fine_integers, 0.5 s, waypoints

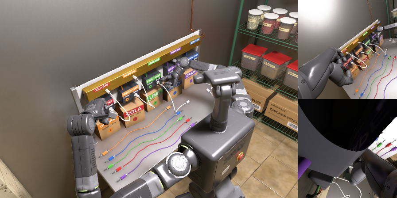R 585 -202 211, 26 96 -6, -8 -4 -100, 2, tips 17 34 106, 19 57 108, 6 45 63, -10 43 56, -22 42 51. L 339 309 459, 21 -43 -88, -78 47 -41, 18, tips 17 -24 106, 17 -70 108, 6 -44 74, -10 -40 66, -22 -40 59. Base. Camera -322 581 1103, 61 -46 -64, -64 -77 -6
58511,-20220,21145,-16150,2722,-1510,205,1701,3394,10583,1860,5717,10776,627,4483,6272,-971,4285,5579,-2188,4153,5089,33928,30878,45869,14214,-26778,7635,1783,1657,-2388,10598,1686,-6968,10794,617,-4373,7396,-987,-4017,6623,-2187,-3955,5912,0,0,0

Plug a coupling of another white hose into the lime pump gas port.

59075,-20170,21345,-16185,2654,-1505,0,2172,6040,8750,2479,3076,8857,629,4458,6285,-981,4308,5566,-2154,4154,5086,33928,30878,45869,14296,-26677,7603,1888,1649,-2378,10593,1687,-7004,10822,618,-4367,7359,-997,-3997,6582,-2171,-3956,5923,31,5,3
